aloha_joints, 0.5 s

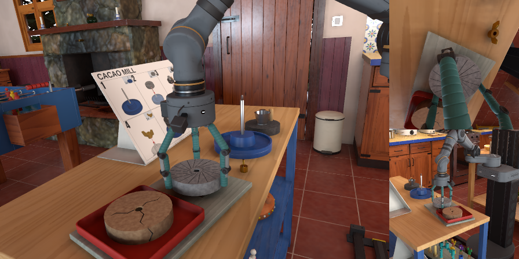R joints 40 -58 47 92 -13 47 42, 572 21 32, 0 -1 -100, -59 -81 1, 123. Torso joints 717. Camera 320 511 334, 43 -85 -32, -90 -43 -7
[0.702, -1.008, 0.829, 1.610, -0.224, 0.826, 0.728, 0.96, 0.717]

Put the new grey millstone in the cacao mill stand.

[0.718, -0.943, 0.649, 1.623, -0.281, 1.023, 0.588, 0.88, 0.717]
